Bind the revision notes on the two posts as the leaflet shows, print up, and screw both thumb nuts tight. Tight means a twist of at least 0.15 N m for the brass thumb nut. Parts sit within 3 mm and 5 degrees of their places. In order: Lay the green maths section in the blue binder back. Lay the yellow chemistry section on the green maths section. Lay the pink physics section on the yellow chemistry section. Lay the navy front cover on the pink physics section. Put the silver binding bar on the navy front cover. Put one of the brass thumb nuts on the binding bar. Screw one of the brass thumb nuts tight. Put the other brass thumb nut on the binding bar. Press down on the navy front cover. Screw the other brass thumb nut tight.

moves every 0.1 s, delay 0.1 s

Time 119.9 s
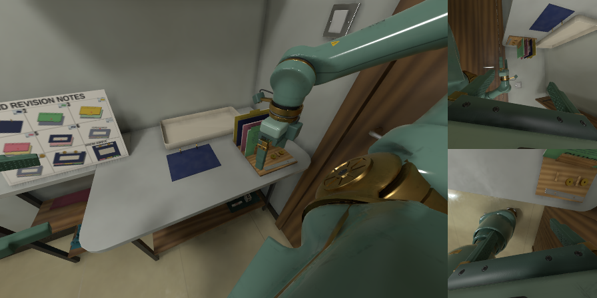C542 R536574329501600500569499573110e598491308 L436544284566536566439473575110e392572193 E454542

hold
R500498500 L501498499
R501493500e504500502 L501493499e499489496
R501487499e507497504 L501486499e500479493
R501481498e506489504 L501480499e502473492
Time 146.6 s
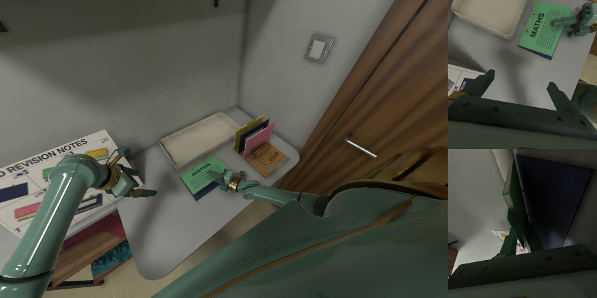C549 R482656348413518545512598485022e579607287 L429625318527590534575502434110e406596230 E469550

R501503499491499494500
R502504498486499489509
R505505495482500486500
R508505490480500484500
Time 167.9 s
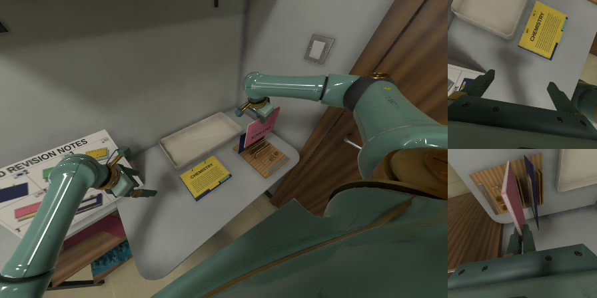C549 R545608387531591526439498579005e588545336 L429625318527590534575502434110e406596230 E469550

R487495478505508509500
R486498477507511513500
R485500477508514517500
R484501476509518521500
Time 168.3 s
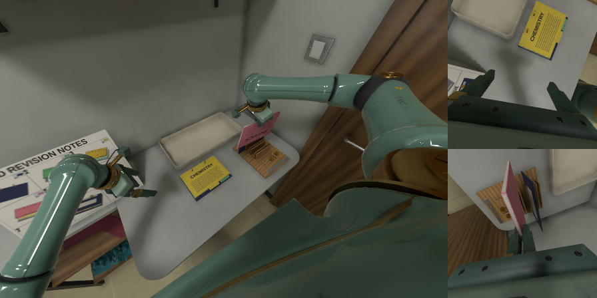C549 R539606378522593530449485585005e592544333 L429625318527590534575502434110e406596230 E469550

R483503476509521524500
R482504477508523527500
R481505478506524529500
R481507479504525531500
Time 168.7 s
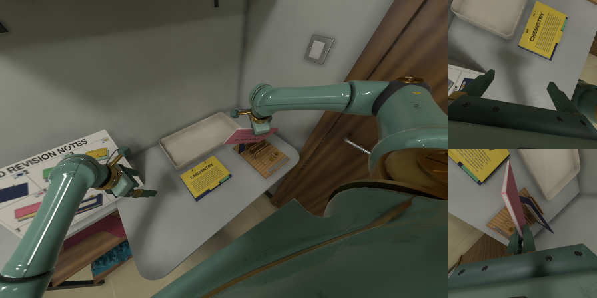C549 R532607368501592539486461591005e600545328 L429625318527590534575502434110e406596230 E469550

R481508480502525532500
R481509482499524532500
R480511483497523532500
R480513484496521533500
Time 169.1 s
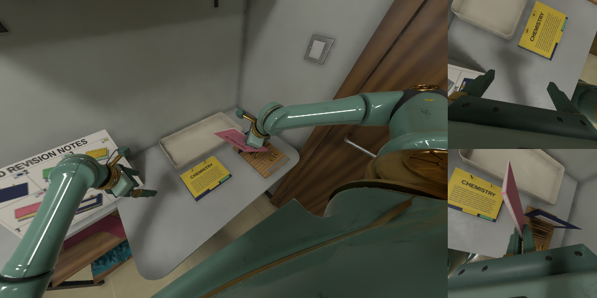C549 R524611360475585547537464585005e606547323 L429625318527590534575502434110e406596230 E469550

R480515484494520534500
R480517485491519534500e501511496
R479519486489518534500e498515498
R479520487487517534500e496521497
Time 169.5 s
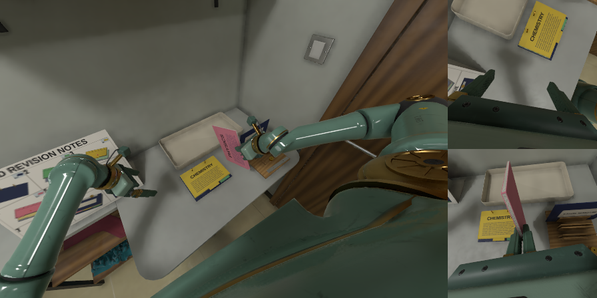C549 R515617354452571551572499570005e608551320 L429625318527590534575502434110e406596230 E469550

R480522487485515534500e495527495
R481523487484513534500e495531492
R482524488483511533500
R486520490485508527500
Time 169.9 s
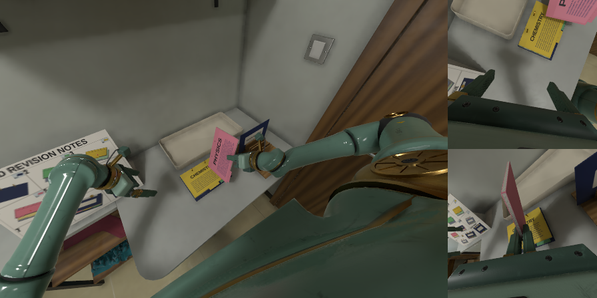C549 R506626349432552551573549547005e606561318 L429625318527590534575502434110e406596230 E469550

R491516492489506519500e499531480
R492513494490504516500e501534471
R491512494490504516500e502544454
R492513493488504516500e497554434
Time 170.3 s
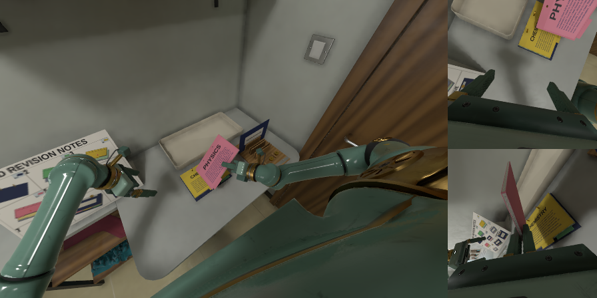C549 R500633345421538549555578529005e605576310 L429625318527590534575502434110e406596230 E469550

R493516493487505517500e483562413
R495520493486505517500e464560406
R496523491484505517500e455546422
R493521490484504517500e457529448
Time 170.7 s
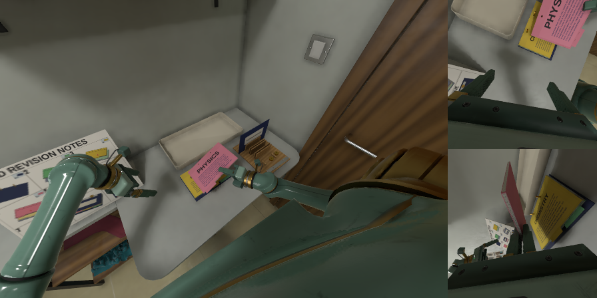C549 R496639342415527546535593510005e598600277 L429625318527590534575502434110e406596230 E469550

R491516491487504514500
R492513492490503510500
R494510494493501506500
R497505497495500504500
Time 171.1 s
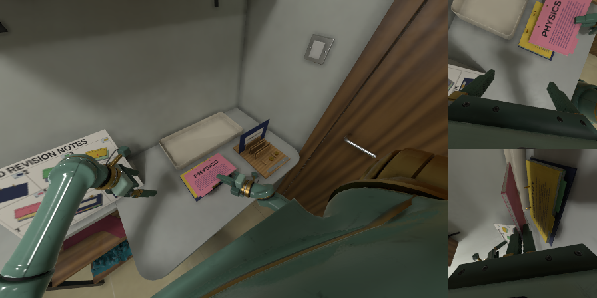C549 R493647339413519546515598489005e584608261 L429625318527590534575502434110e406596230 E469550

R499502499
hold
hold
hold
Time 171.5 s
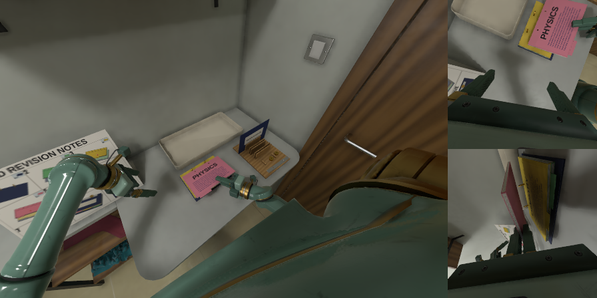C549 R493649338413518545512598485005e582609261 L429625318527590534575502434110e406596230 E469550

hold
R494499507
R488499514
R487500515
R490502512
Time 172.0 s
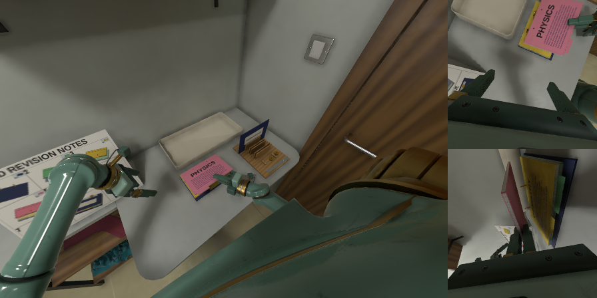C549 R489649342413518545512598485005e580610264 L429625318527590534575502434110e406596230 E469550

R493503508
R496504504
R498505502
R499505501
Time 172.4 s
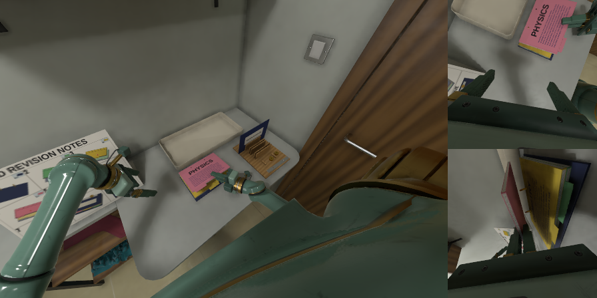C549 R487651345413518545512598485005e577611268 L429625318527590534575502434110e406596230 E469550

R500506500
R500506499
R500506500
R500505500
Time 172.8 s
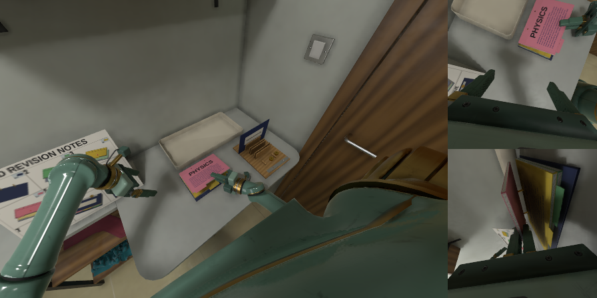C549 R487653345413518545512598485005e574612268 L429625318527590534575502434110e406596230 E469550

hold
hold
hold
R500500499500500500517
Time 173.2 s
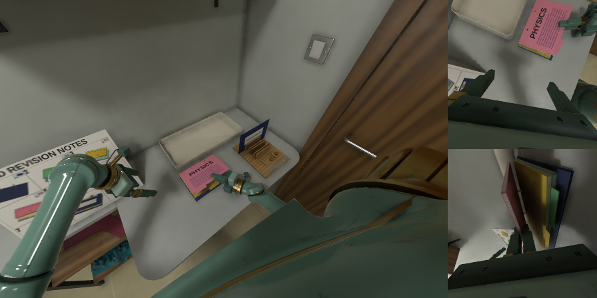C549 R487654345413518545512598485005e573612268 L429625318527590534575502434110e406596230 E469550

hold
hold
hold
R500500501496500497511
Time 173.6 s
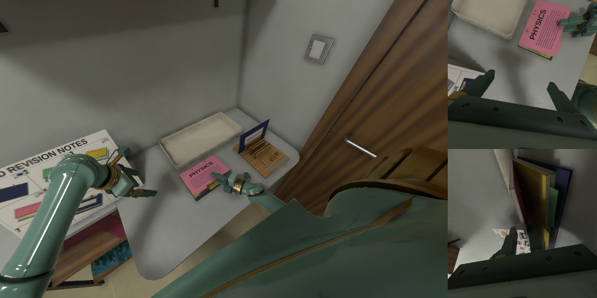C549 R487655345413518545512598485022e573612268 L429625318527590534575502434110e406596230 E469550

R499499501491500493500
R499496501488500491508
R500497498486500490500
R503500496485499488500
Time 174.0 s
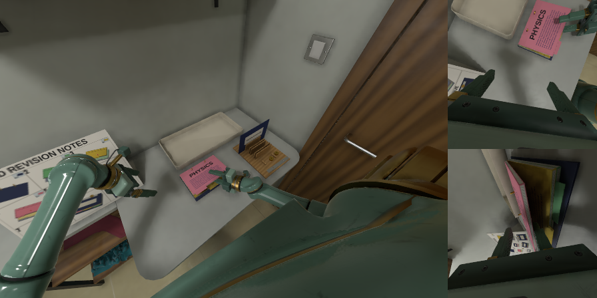C549 R486654345415532542521594472041e583608279 L429625318527590534575502434110e406596230 E469550

R507504493482499486500
R510504489481499485500e505455563
R512504487482499485500e500460548
R512503486484499486488e497468535
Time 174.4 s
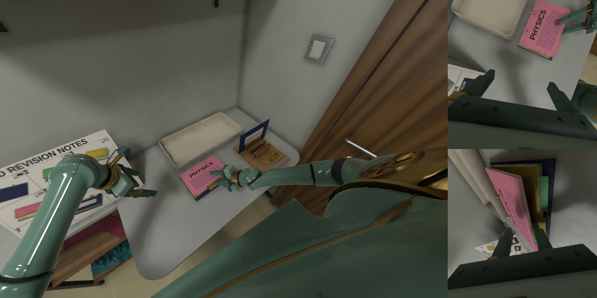C549 R489656342424558531539577450041e591589309 L429625318527590534575502434110e406596230 E469550

R509495490489499491500e500478520
R505487494e506487507
R504482499e509491501
R506482505500499500500e510490501
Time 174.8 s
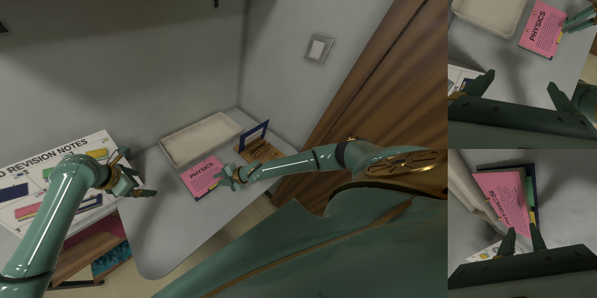C549 R493653338431569522547565440029e592580318 L429625318527590534575502434110e406596230 E469550

R508482509502498499500e509487503
R509481512504496497500e508485504
R511481514507492494500
R512482515510489491500
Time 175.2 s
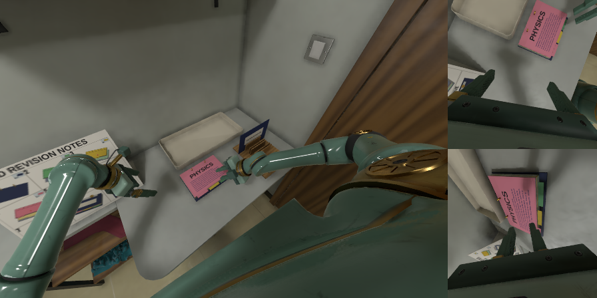C549 R497645342433571522552566445029e596575319 L429625318527590534575502434110e406596230 E469550

R513482518514486488500
R514481520516483485500
R516481521517479482500
R517481522519475480500
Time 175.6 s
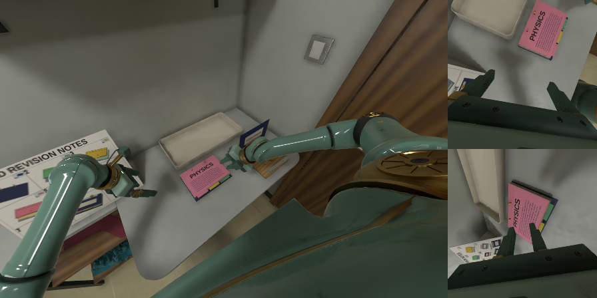C549 R503638350442578524573563473029e598564324 L429625318527590534575502434110e406596230 E469550

R517482522518473479500
R517482523517472478500
R517483524516471477500
R518484524514470477500
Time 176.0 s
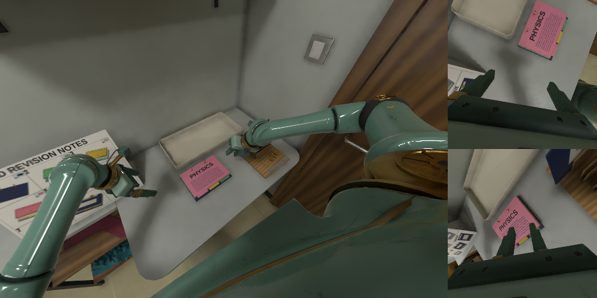C549 R511630360458587526590538520029e597555328 L429625318527590534575502434110e406596230 E469550

R518485524512469477500
R518485525511469477500
R518487525509468477500
R518488525507468477500
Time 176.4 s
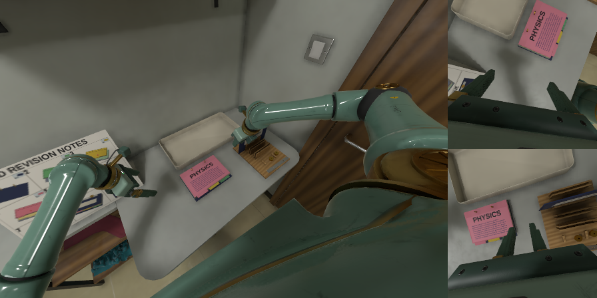C549 R518624370476593527577502564029e595549331 L429625318527590534575502434110e406596230 E469550

R517489524506468477500
R517490523504468477500
R517491523502467476500
R517492523500467476500
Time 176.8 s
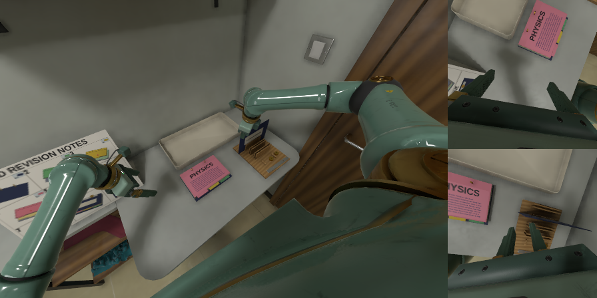C549 R526620380496596526535477591029e590547334 L429625318527590534575502434110e406596230 E469550

R517493522498467477500
R517494521497468478500
R515495519495470479500
R514496517494472480500
